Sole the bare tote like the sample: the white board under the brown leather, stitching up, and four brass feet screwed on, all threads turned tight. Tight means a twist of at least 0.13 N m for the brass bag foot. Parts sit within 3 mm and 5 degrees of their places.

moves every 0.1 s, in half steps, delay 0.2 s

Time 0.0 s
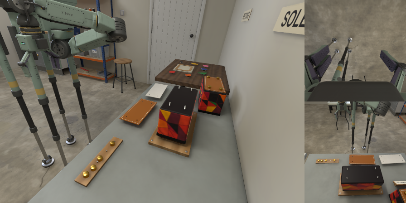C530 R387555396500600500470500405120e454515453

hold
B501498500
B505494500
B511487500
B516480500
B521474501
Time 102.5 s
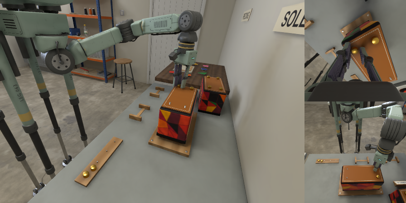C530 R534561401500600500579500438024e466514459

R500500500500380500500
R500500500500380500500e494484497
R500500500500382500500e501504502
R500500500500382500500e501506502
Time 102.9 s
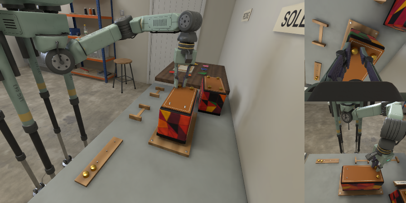C530 R534561401500600500599500511024e464510458

R500500500500384500500
R498500501500382500500e499502503
R498498501500382500500
R500500500500380500500e501504502
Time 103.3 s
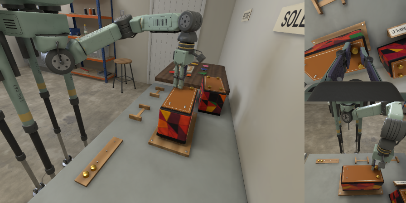C530 R534561401500600500555500584024e464509457

R500500500500384500500e501506502
R499500498500382500500
R500500500500380500500e500502500
R499500498500382500500
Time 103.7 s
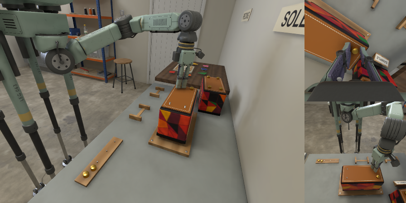C530 R534561401500600500472500596024e464510458

R500502500500382500500e501504502
R500498500500382500500e503504501
R499500498500384500500
R500500500500396500500
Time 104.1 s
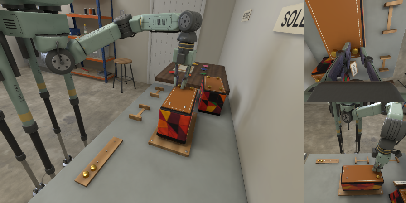C530 R534561401500600500404500528024e464510458

R500500500500436500500
R500500500500476500500
hold
hold
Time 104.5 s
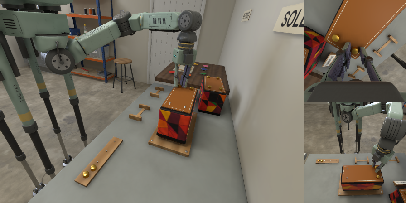C530 R534561401500600500405500470024e463507457

R500500500500524500476
R500500500500550500500
R500500500500578500500
R501500502500596500500e510528506
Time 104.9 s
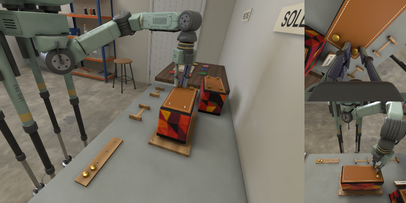C530 R534561401500600500402500480022e464508457

R501500502500608500500
R501500502500608500500
R500500500500608500500
R500500500500610500500
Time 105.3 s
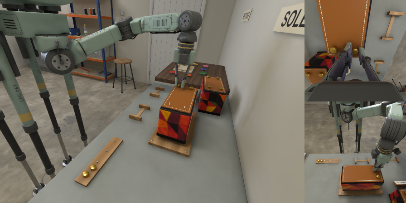C530 R534561401500600500408500540016e465512458

R500500500500610500500
R500500500500610500500
R500500500500610500500
R500500500500608500500
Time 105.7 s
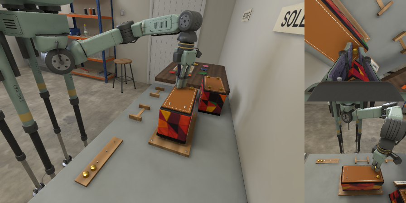C530 R534561401500600501466499594015e467516459

R502500499498610501500
R502500499498608501500e498498501
R502500499500610500500
R500500500499608498500
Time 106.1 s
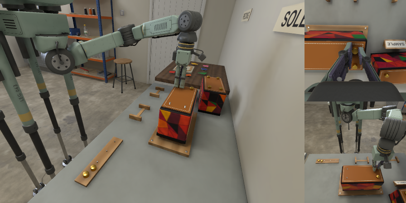C530 R534561401500600501544499590015e468520459

R500500500500610500500
R500500500500608500500e497490499
R500500500500604500500
R500500500500600500500
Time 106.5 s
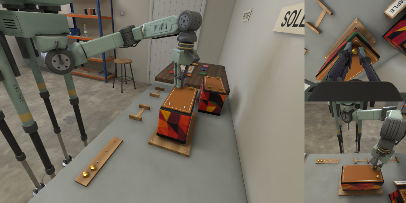C530 R534561401501600500598499520015e468520459

R500500500501586502500
R499500498501570502500
R500500500500554500500
R500500500500536500500e496488500
